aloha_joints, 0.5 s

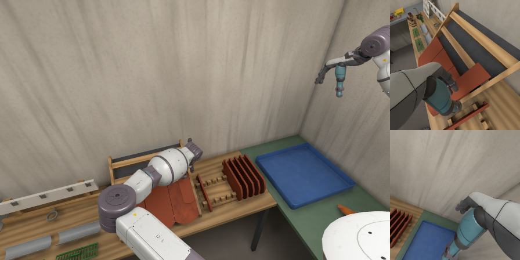R joints 121 52 -68 81 -101 98 -154, 722 -381 764, 0 0 -100, 100 0 0, 119, tips 21 -14 152, 30 130 154, 6 130 155. L joints 111 51 -113 97 76 -79 150, 746 316 267, 27 -35 -90, 5 -92 38, 28, tips 21 -34 154, 30 -82 154, 6 -82 154. Torso joints 555. Base. Camera -31 324 1182, 79 -7 -61, -13 -99 -5
[1.934, 0.882, -1.965, 1.700, 1.322, -1.386, 2.612, 0.23, 0.021, -0.034, 0.154, 0.030, -0.082, 0.154, 0.006, -0.082, 0.154, 2.119, 0.902, -1.188, 1.409, -1.765, 1.706, -2.682, 1.00, 0.021, -0.014, 0.152, 0.030, 0.130, 0.154, 0.006, 0.130, 0.155, 0.555, 0.000, 0.000, 0.000]

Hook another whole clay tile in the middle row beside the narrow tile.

[1.916, 0.564, -1.959, 1.421, 1.537, -1.641, 2.569, 0.24, 0.021, -0.034, 0.154, 0.030, -0.082, 0.154, 0.006, -0.082, 0.154, 2.121, 0.903, -1.187, 1.414, -1.764, 1.708, -2.679, 1.00, 0.021, -0.014, 0.152, 0.030, 0.130, 0.154, 0.006, 0.130, 0.155, 0.555, 0.000, 0.000, 0.000]
